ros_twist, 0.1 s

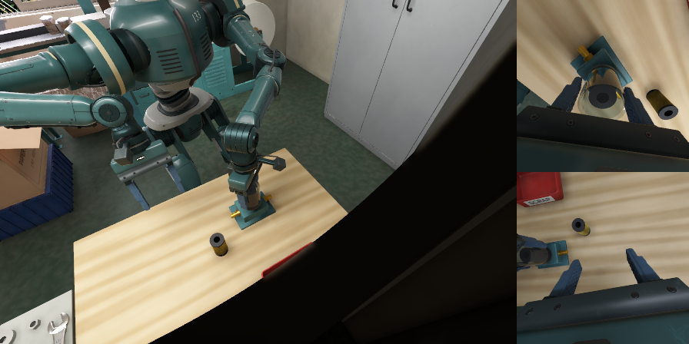R 389 -312 183, 44 -10 -89, -23 -97 0, 75. L 487 -131 88, 0 0 -100, 38 -92 0, 68. Base. Camera 789 -369 622, -48 44 -76, 73 69 -6

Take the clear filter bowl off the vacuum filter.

right_twist: {linear: {x: 0.000, y: 0.000, z: 0.000}, angular: {x: 0.00, y: 0.00, z: 0.00}}
right_gripper: {position: 0.075}
left_twist: {linear: {x: 0.000, y: 0.000, z: 0.000}, angular: {x: -0.01, y: 0.00, z: -0.03}}
left_gripper: {position: 0.052}
cmd_vel: {linear: {x: 0.000, y: 0.000}, angular: {z: 0.00}}
